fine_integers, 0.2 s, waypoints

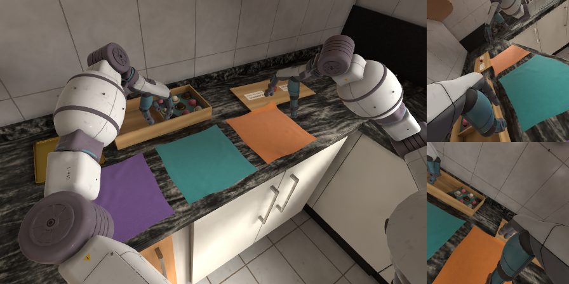R 744 -267 173, 0 0 -100, 100 0 0, 119, tips 21 -14 152, 30 130 154, 6 130 155. L 900 145 118, 0 0 -100, -6 100 0, 20, tips 21 -30 153, 23 -86 155, 9 -54 93. Base. Camera 235 326 662, 61 -38 -70, -47 -88 7
74363,-26721,17348,22205,22216,6,11900,2127,-1356,15191,2995,12960,15360,573,13027,15451,89993,14475,11774,-954,31358,-20,2012,2125,-2968,15331,2258,-8625,15451,890,-5416,9315,0,0,0

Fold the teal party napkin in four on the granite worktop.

74599,-26700,17128,22209,22220,-11,11900,2125,-1353,15192,2996,12954,15362,572,13023,15453,90216,14500,11522,-967,31360,-15,2023,2130,-3030,15332,2246,-8579,15449,887,-5424,9334,-3111,-5,2
